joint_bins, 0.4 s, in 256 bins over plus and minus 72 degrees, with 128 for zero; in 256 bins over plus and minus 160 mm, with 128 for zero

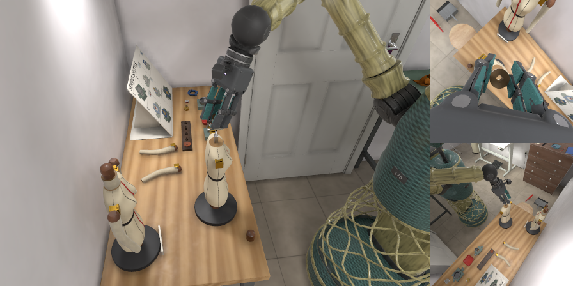R joints 148 31 47 95 -53 -62 -156, 796 -129 1181, 39 15 -91, 36 -93 0, 35. Torso joints 485. Base. Camera 953 426 1614, -20 -71 -67, -96 27 0

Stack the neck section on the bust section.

126 128 127 130 126 132 129 51 128 128 128 128
